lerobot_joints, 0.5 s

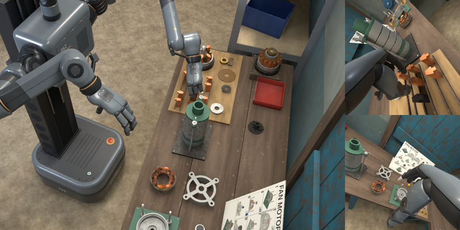R joints 38 101 0 128 96 -86 48, 478 -288 1184, 0 0 -100, 100 0 0, 96, tips 17 -13 122, 29 106 123, 6 107 125, -18 107 121. L joints 89 78 -102 116 91 -22 -18, 593 167 888, 26 5 -97, -38 92 -5, 17, tips 17 -23 123, 26 -69 125, 6 -44 75, -13 -40 67. Torso joints 592. Base. Camera 879 -875 2143, -21 56 -80, 91 41 5
{"right_j1.pos": 38.5, "right_j2.pos": 101.0, "right_j3.pos": 0.3, "right_j4.pos": 127.8, "right_j5.pos": 96.2, "right_j6.pos": -85.9, "right_j7.pos": 48.2, "right_grip.pos": 100, "right_thumb_x.pos": 16.8, "right_thumb_y.pos": -12.7, "right_thumb_z.pos": 121.9, "right_index_x.pos": 29.1, "right_index_y.pos": 105.9, "right_index_z.pos": 123.5, "right_middle_x.pos": 5.6, "right_middle_y.pos": 107.0, "right_middle_z.pos": 124.6, "right_ring_x.pos": -18.0, "right_ring_y.pos": 106.8, "right_ring_z.pos": 121.1, "left_j1.pos": 89.1, "left_j2.pos": 78.2, "left_j3.pos": -102.4, "left_j4.pos": 115.7, "left_j5.pos": 91.3, "left_j6.pos": -22.1, "left_j7.pos": -17.8, "left_grip.pos": 18, "left_thumb_x.pos": 17.2, "left_thumb_y.pos": -23.1, "left_thumb_z.pos": 123.2, "left_index_x.pos": 25.6, "left_index_y.pos": -69.5, "left_index_z.pos": 125.0, "left_middle_x.pos": 5.6, "left_middle_y.pos": -43.7, "left_middle_z.pos": 74.9, "left_ring_x.pos": -13.1, "left_ring_y.pos": -40.1, "left_ring_z.pos": 66.5, "t1.pos": 591.6, "forward.pos": 0.0, "left.pos": 0.0, "turn_left.pos": 0.0}

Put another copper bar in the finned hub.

{"right_j1.pos": 38.6, "right_j2.pos": 101.0, "right_j3.pos": 0.4, "right_j4.pos": 127.7, "right_j5.pos": 96.4, "right_j6.pos": -86.0, "right_j7.pos": 48.2, "right_grip.pos": 100, "right_thumb_x.pos": 16.8, "right_thumb_y.pos": -12.7, "right_thumb_z.pos": 121.9, "right_index_x.pos": 29.1, "right_index_y.pos": 105.9, "right_index_z.pos": 123.5, "right_middle_x.pos": 5.6, "right_middle_y.pos": 107.0, "right_middle_z.pos": 124.6, "right_ring_x.pos": -18.0, "right_ring_y.pos": 106.8, "right_ring_z.pos": 121.1, "left_j1.pos": 88.3, "left_j2.pos": 76.3, "left_j3.pos": -105.1, "left_j4.pos": 114.5, "left_j5.pos": 89.0, "left_j6.pos": -19.0, "left_j7.pos": -17.1, "left_grip.pos": 9, "left_thumb_x.pos": 17.3, "left_thumb_y.pos": -28.6, "left_thumb_z.pos": 124.2, "left_index_x.pos": 25.3, "left_index_y.pos": -61.2, "left_index_z.pos": 125.0, "left_middle_x.pos": 5.6, "left_middle_y.pos": -43.5, "left_middle_z.pos": 74.2, "left_ring_x.pos": -13.2, "left_ring_y.pos": -40.0, "left_ring_z.pos": 66.3, "t1.pos": 590.4, "forward.pos": 0.0, "left.pos": 0.0, "turn_left.pos": 0.0}
